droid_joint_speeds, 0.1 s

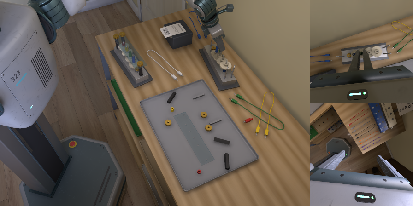R joints 22 131 -9 117 131 -87 15, 332 -501 1228, 0 0 -100, 0 -100 0, 128. L joints 104 66 -121 97 -110 60 68, 664 544 908, 37 20 -91, 49 -87 0, 13. Torso joints 698. Base. Camera 643 -458 1789, -17 57 -80, 97 26 -2

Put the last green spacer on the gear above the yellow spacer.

[0.00, 0.00, 0.00, 0.00, 0.00, 0.00, 0.00, 0.00, -0.15, -0.03, -0.02, -0.04, -0.09, -0.14, 0.08, 1.00, -0.001, 0.000, 0.000, 0.00]
